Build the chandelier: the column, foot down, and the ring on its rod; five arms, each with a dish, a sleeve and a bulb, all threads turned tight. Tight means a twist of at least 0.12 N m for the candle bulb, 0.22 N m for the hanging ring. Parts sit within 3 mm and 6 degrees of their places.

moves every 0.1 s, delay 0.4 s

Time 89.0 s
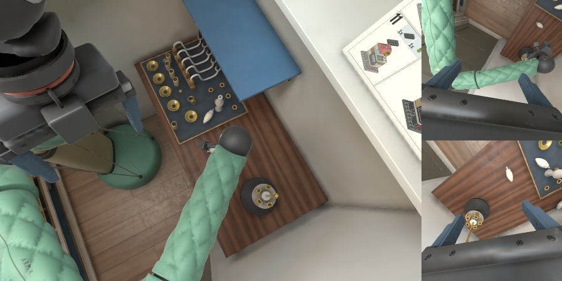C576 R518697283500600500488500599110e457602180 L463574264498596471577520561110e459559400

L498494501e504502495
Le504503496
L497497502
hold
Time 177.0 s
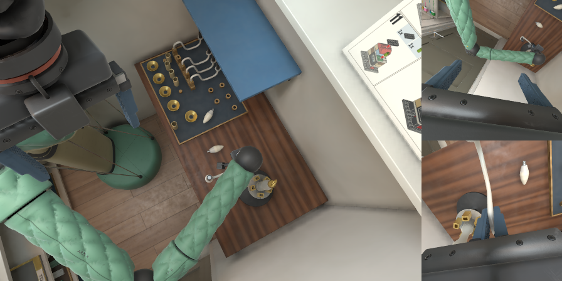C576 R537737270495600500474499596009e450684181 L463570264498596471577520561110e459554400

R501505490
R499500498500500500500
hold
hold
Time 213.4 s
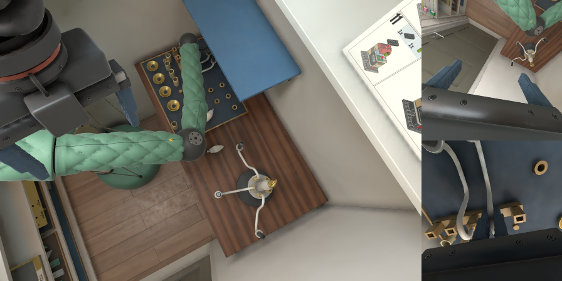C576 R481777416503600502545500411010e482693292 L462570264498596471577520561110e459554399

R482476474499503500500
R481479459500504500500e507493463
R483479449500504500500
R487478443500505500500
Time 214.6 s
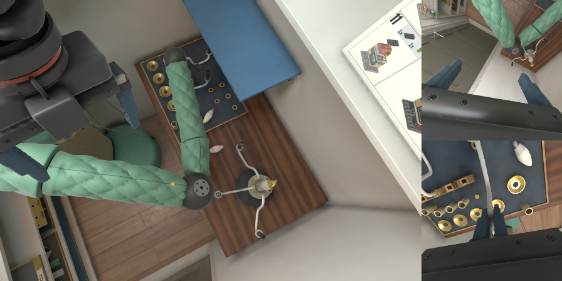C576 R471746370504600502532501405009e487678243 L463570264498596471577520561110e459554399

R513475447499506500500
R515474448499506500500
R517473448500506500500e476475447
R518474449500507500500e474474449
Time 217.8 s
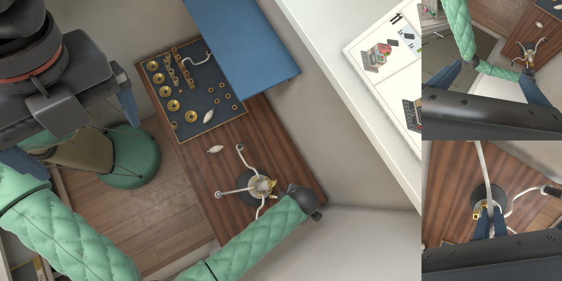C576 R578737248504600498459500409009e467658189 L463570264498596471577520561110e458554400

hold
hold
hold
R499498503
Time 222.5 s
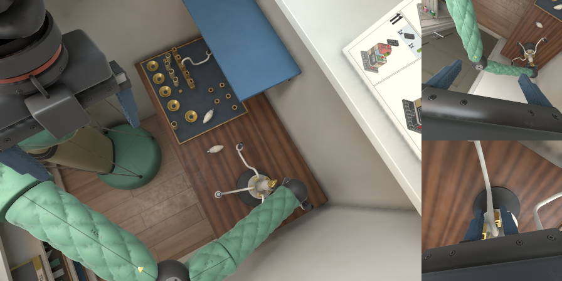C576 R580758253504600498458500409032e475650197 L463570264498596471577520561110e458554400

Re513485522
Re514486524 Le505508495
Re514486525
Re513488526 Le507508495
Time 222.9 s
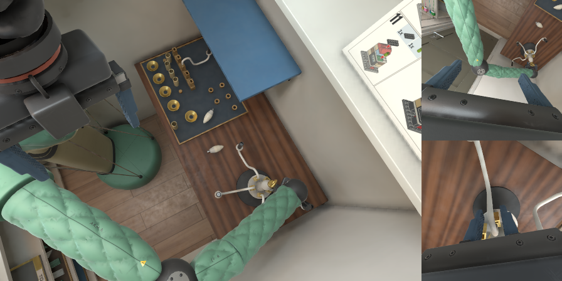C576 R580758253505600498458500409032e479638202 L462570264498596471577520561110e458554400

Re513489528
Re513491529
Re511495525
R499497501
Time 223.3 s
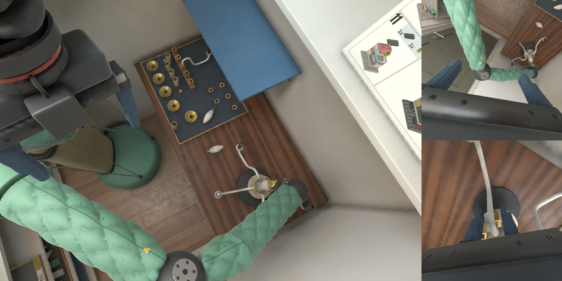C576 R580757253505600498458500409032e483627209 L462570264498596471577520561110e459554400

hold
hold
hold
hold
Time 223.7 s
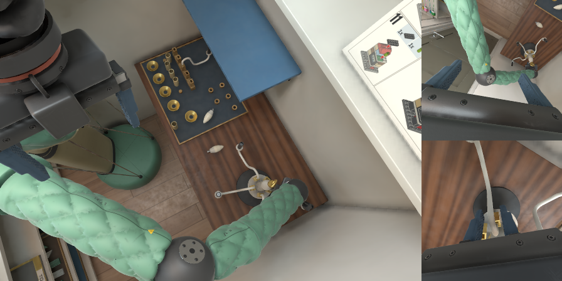C576 R580758253504600498458500409032e486620217 L463570264498596471577520561110e459555400

R503487499
R508476497e498513494
R512466492e495518485
R511462485e493522480
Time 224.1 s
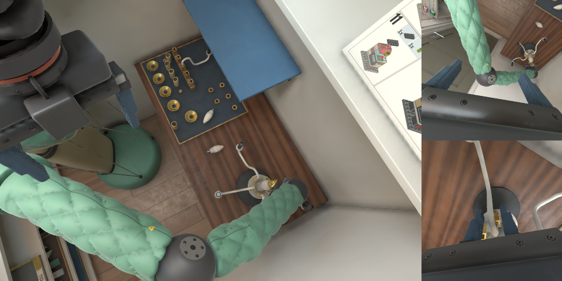C576 R580758253504600498458500409032e486620216 L462570263498596471577520561110e459555400

R499459479e485517469
R481462475500499500500e475514457
R463467479500498500500e468513451
R450471485500496500500
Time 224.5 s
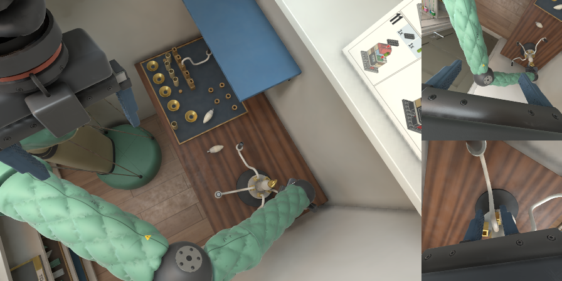C576 R584747250504600498458500409032e482621208 L463570264498596471577520561110e459555400

R442479493500494500500e468505460
R440485501499493500500e470507466
R439491507499493501500e474506473
R440494514500493501500e478503479
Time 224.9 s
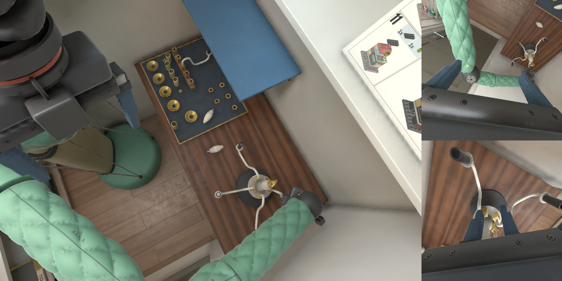C576 R574732240505600498460500408032e466622184 L462570263498596471577520561110e459555400

R439499519500492501500e482502484
R441502523500491501500e487502489
R444503528500492502500e494501495
R445505533500492502500e501503501
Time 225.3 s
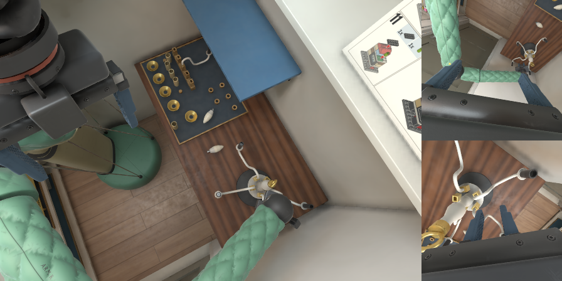C576 R548726240506600498470499405032e450622169 L462570264498596471577520561110e459555401

R447507538500491501500e506504505
R450508542500491501500e512504509
R454509544500491501500e518505514
R458510545500491501500e522505517
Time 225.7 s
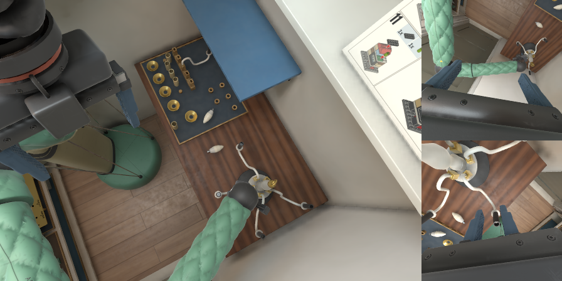C576 R524727250505600498481499402032e445622164 L462570264498596471577520561110e459555400

R460511548500491501500e528506524
R463511550501491501500e532505530
R467511550501491501500
R469510552500491500500
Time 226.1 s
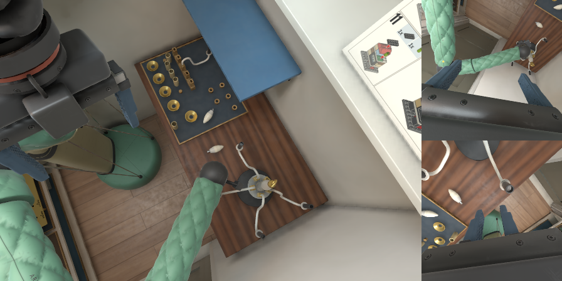C576 R504731268505600498495498400032e451623169 L462570264498596471577520561110e459555400

R470511555500492500500
R473511556500492500500e538511549
R477511556500492500500e536511552
R478511558500492500500e534515556
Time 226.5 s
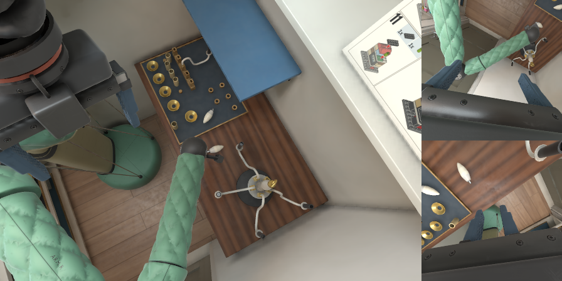C576 R489736290504600499509499400032e466626184 L463570264498596471577520561110e459555400

R481511556500492500500e529516555 Le505507495
R482510558501492500500e527514560
R484511559501493500500e523517559 Le504503498
R486510559500493500500e519519559
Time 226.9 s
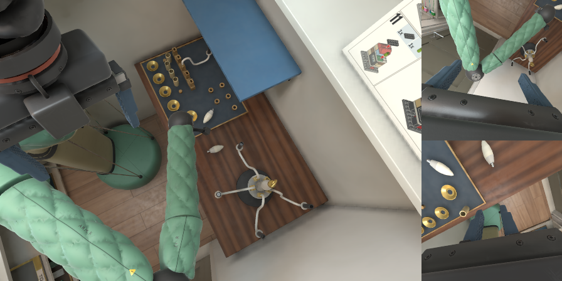C576 R477743318504600499523498403032e482631207 L463570264498596471577520561110e459556399

R488509559500493500500e515518560
R489511561501494500500e512518559
R492510560501494500500e508517558
R493510560500494500500e505518558
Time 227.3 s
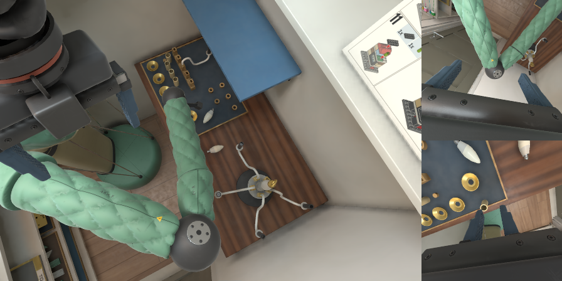C576 R471747340504600500532499405032e493637235 L463570264498596471577520561110e459555399

R495509560500496500500e502517556
R497509560501497500500e499516554
R499509560e496517554
R501509560e494517551
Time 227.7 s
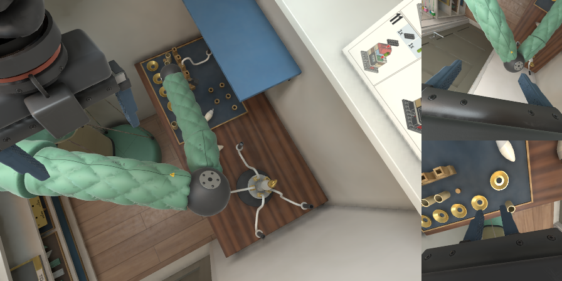C576 R467753370504600500542499409032e497644262 L463570264498596471577520561110e459555399

R502510559
R505510559
R508511556
R509512550e486517541
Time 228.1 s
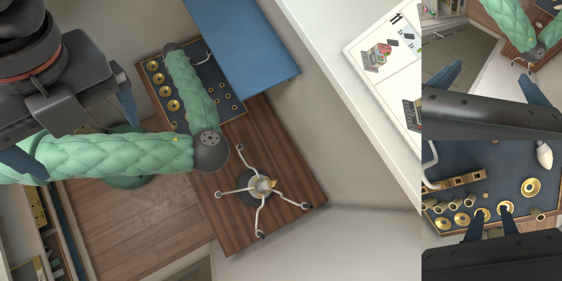C576 R467758397503600501545499411032e496650287 L462570264498596471577520561110e459555398

R510513535501499499500
R510513522
R507508508
hold
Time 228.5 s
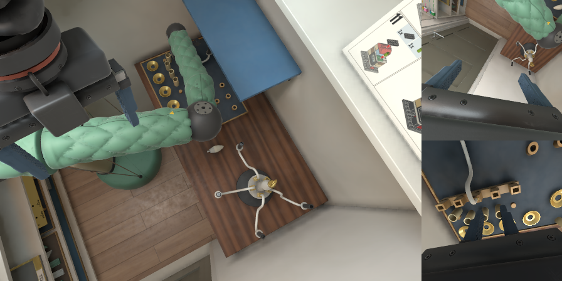C576 R471763422503600501545499411032e490658308 L462570265498596471577520561110e459555398

hold
hold
hold
hold
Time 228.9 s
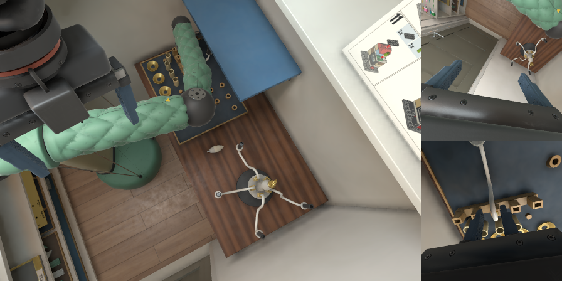C576 R474767428504600501546499411032e488661313 L462570265498596471577520561110e459555398

hold
R499500499
hold
hold
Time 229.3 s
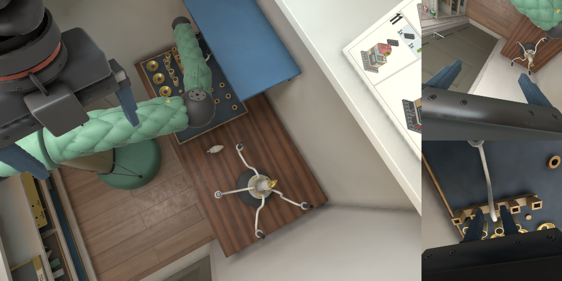C576 R474767428504600501546500411032e488661313 L462570264498596471577520561110e459555399

hold
R500507499
R501516499
R501520500500501501500
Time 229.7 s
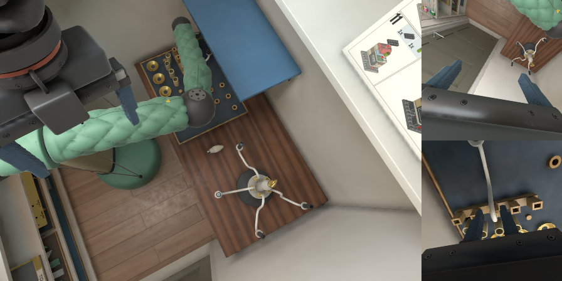C576 R474768428504600501546499411032e488661313 L462570265498596471577520561110e459555399

R501517500
R500511499
hold
hold
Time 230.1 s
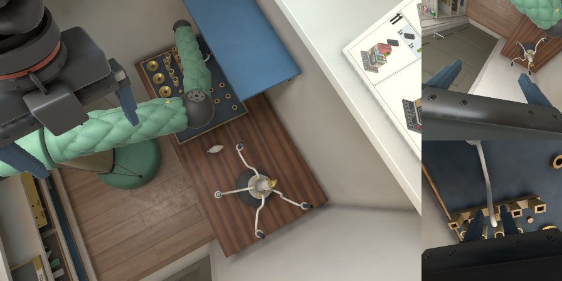C576 R475775428503600501545500411032e487666314 L462570264498596471577520561110e459555399

R498498499501500499468
hold
R499498499500500500500
hold
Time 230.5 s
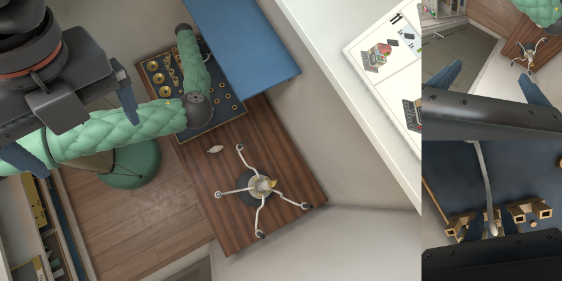C576 R475777428503600501545500411032e486668314 L462570265498596471577520561110e459555398

hold
hold
hold
hold
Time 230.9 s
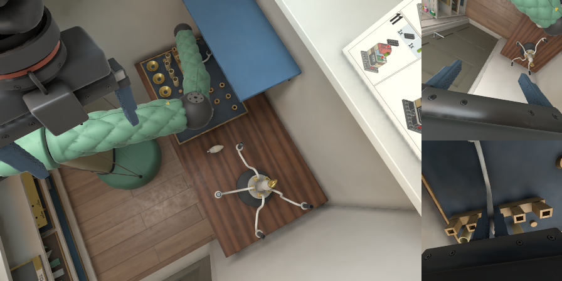C576 R475777428503600502545500411010e486668314 L462570265498596471577520561110e459555399

R500488500e501495501
R500478500e504487498
R500471499
R499469496500502500500
R498470487500509500500
R498474475501518500500
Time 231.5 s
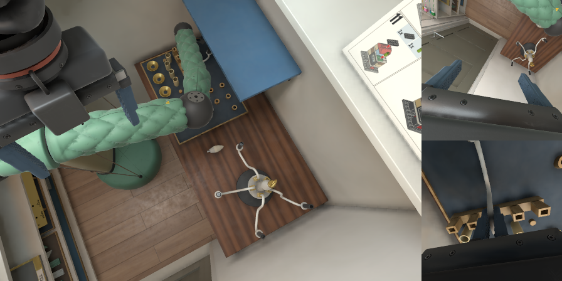C576 R475771428503600502545500411010e487664314 L462570265498596471577520561110e459555398

R503473462501528500500e513487459
R506474452501535501500e513488451
R509476448501540501500e511493446
R512478448501544501500e508497444
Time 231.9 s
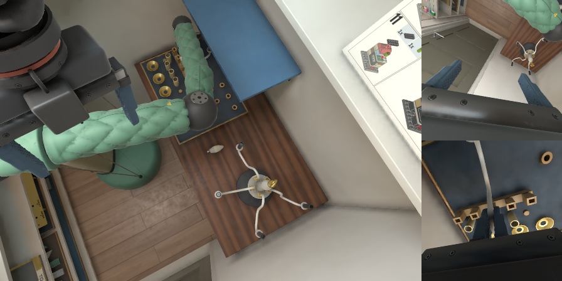C576 R475761422503600502531501405009e491657306 L462570265498596471577520561110e459555398

R514479448501547501500e505499443
R514480447501549501500e503498439
R514479447501550501500e500498439
R514479449502550501500e496501442
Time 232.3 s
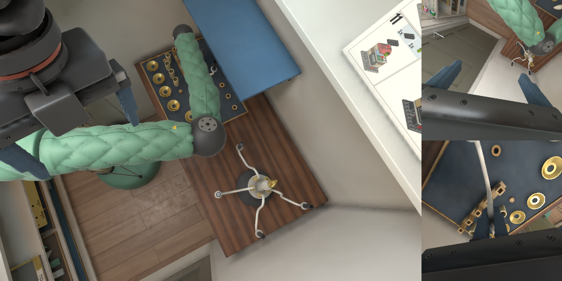C576 R480749398503600502463503407009e496652283 L463570264498596471577520561110e459555399

R514479452502550501500e493502444
R515480452501550502500e491501445
R517480452501551502500e489500446
R519481452502551501500e486501446
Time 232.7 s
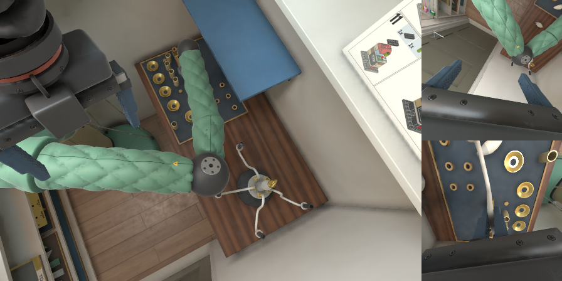C576 R486741377504600503413504451009e496650256 L463570264498596471577520561110e459555399

R522483453502550501500e484501449
R526487454501549502500e483502453
R531491457501546502500e484502461
R531493463501540501500e486502469
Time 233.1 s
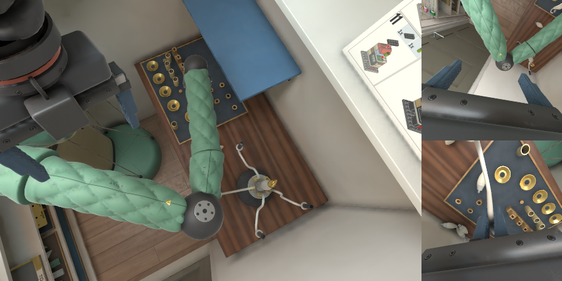C576 R493733355503600504404502526009e491650231 L462570264498596471577520561110e459555399

R524490473500527500500e490499478
R513488484500513500500e494497487
R506491493
R500496499
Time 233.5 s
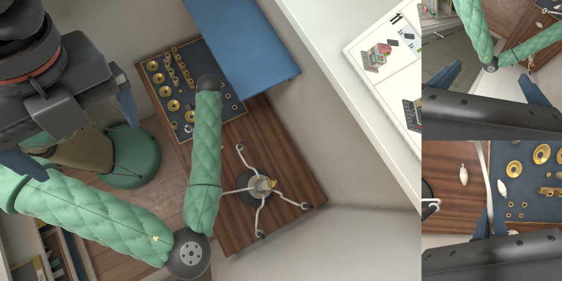C576 R508729334503600504447499585009e483650212 L463570264498596471577520561110e459555399

R498498501499500500500
hold
hold
Re503489503
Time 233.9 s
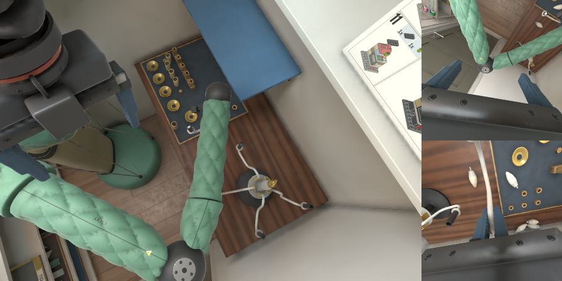C576 R511726331504600503453499588009e482648208 L462570264498596471577520561110e459555400

R498499501e506473506
Re507468509
Re507467511
Re506466512
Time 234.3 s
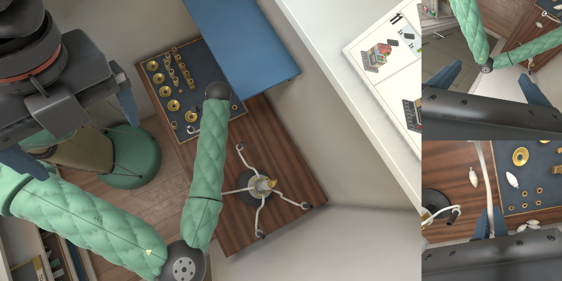C576 R511726330504600503453499588009e482646209 L463570264498596471577520561110e459555399

Re505468512
Re505469515
Re505468518
Re504468518
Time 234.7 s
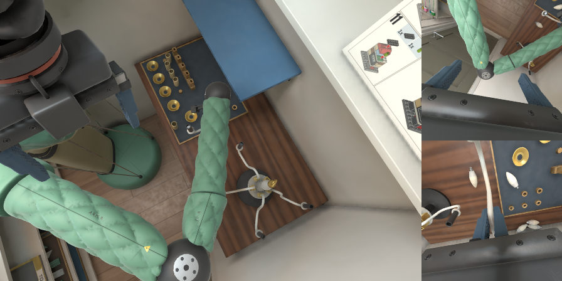C576 R510726331504600503453499588009e485630213 L462570264498596471577520561110e459555400

Re503468519
Re503471522
Re502471521
Re502472525
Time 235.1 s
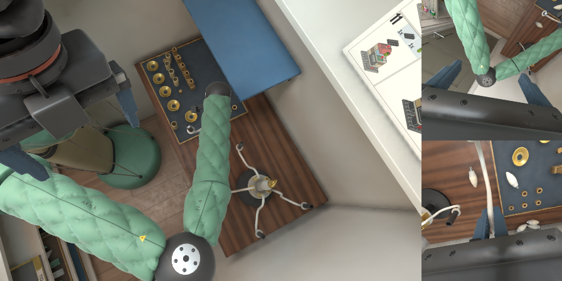C576 R510726331504600503453499588009e486614219 L462570264498596471577520561110e459555399

Re501473525
Re500472527
Re500475529
Re499476529
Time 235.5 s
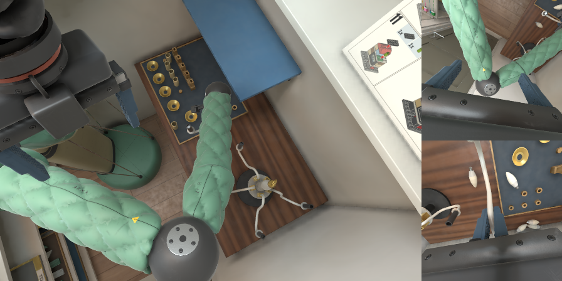C576 R510726331504600503453499588009e486599228 L462570264498596471577520561110e459555399

Re500485522
hold
R499498500
hold
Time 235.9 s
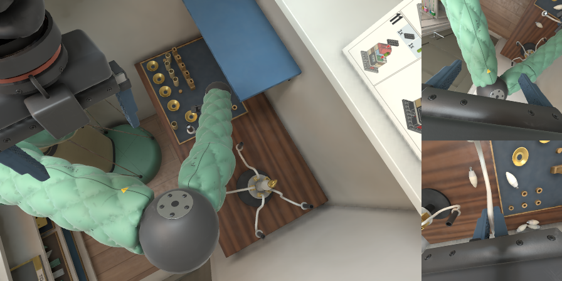C576 R511726331504600503453499588009e485584240 L462570264498596471577520561110e459555399

hold
hold
R506493497e502514485
R516487491e501525468
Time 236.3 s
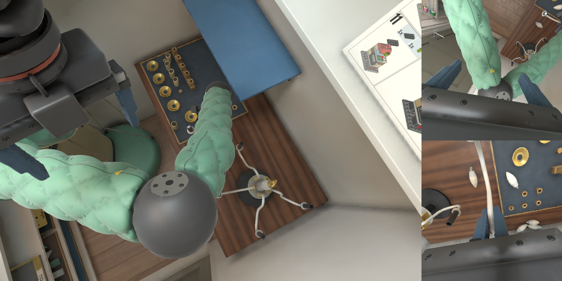C576 R511726331504600503453499588009e485581243 L462570264498596471577520561110e459555399

R527483481e499540447
R537481473e497554438
R544479470e495559443
R545478474501503500500e496541466
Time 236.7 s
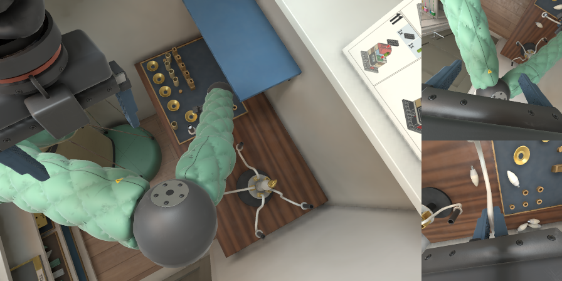C576 R514724329504600503453499588009e484585236 L462570264498596471577520561110e459555399

R541480482501516500500
R533485490501530500500
R529494490501541501500e504504506
R529501485501550502500e504505506
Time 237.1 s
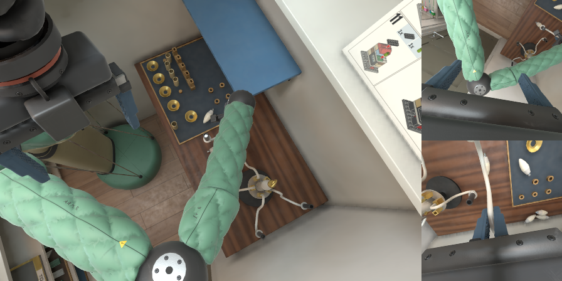C576 R536714314503600504458497591009e481604212 L463570263498596472577520561110e459555399

R526507480502553502500e504513502
R524513476502554501500e503526495
R522516474502554501500
R519517475502553502500
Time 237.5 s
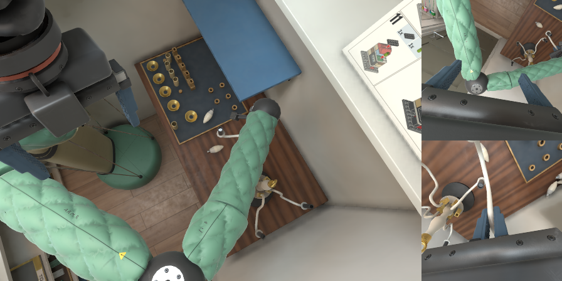C576 R549713309503600504523496597009e481604212 L462570265498596471577520561110e459555400

R518516477502553502500e505516504
R518519478501555502500e505525502
R518520477501554502500e504531499
R518523474502553502500e504527501
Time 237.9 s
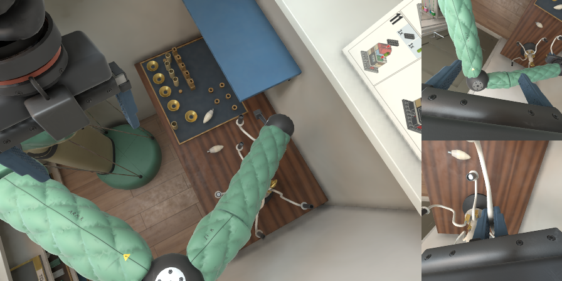C576 R558720298503600504582495558009e481611208 L463570263498596471577520561110e459555399

R521525470502550501500e505523505
R521527469501545501500e507524509
R516524475501532501500e507522510
R511516484501517500500e506517510
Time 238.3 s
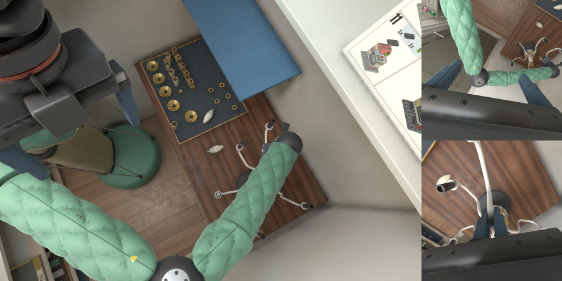C576 R567730287503600504597498477009e481619207 L462570264498596471577520561110e459555400

R505507493500508499500
R500500499
hold
hold
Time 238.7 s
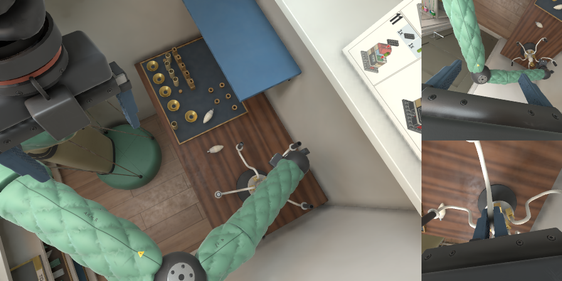C576 R575742275503600504574501432009e482624208 L463570263498596471577520561110e459555399

hold
hold
hold
hold
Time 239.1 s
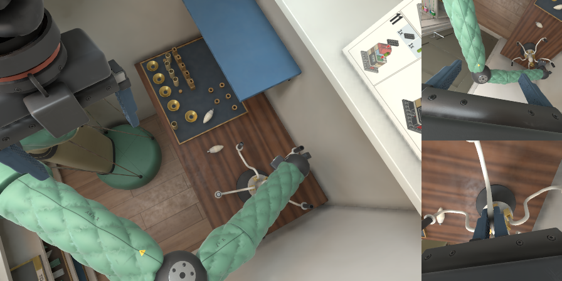C576 R575741275504600504573500432009e482624208 L462570264498596471577520561110e459555400

hold
R498497502
hold
hold
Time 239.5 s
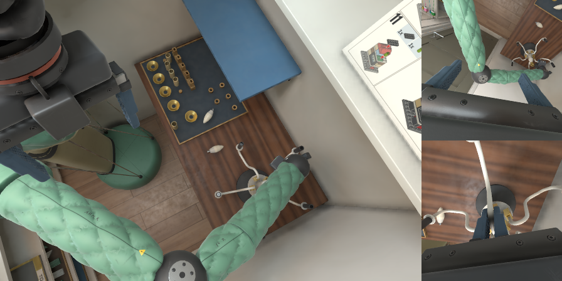C576 R576742275504600504573500432009e482625208 L463570264498596471577520561110e459555399

hold
hold
R499498501
R499497502
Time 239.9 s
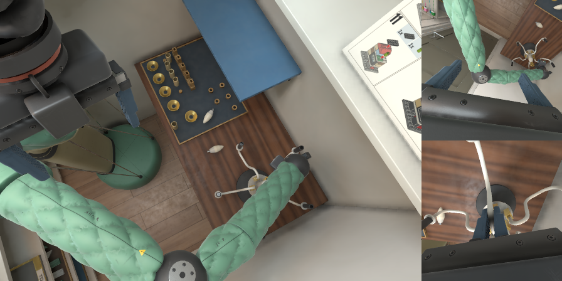C576 R575742275504600504573500432009e482624208 L462570264498596471577520561110e459555400

hold
hold
hold
R498498501
R498502500
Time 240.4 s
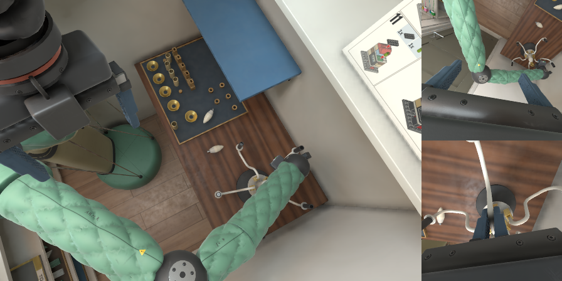C576 R576741275504600504573500432009e482625208 L463570264498596471577520561110e459555400

R498510499
R498514500e506515511
R498512501
R499507501
